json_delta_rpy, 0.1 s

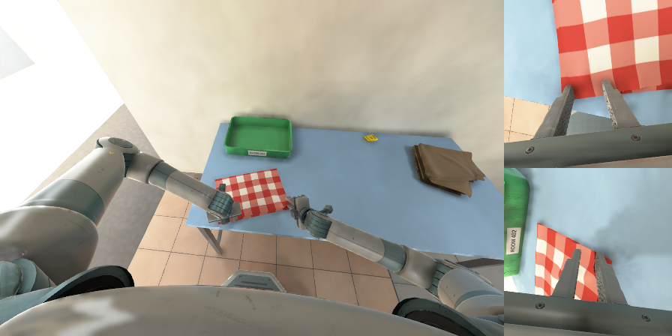R 516 -141 29, 66 23 -71, -67 -23 -70, 24. L 411 147 17, 19 6 -98, 33 -94 0, 48. Base. Head 5 52. Camera 129 6 779, 61 5 -79, 9 -100 0

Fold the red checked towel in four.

{"right": {"position": {"x": -0.1, "y": -0.6, "z": 1.3}}}
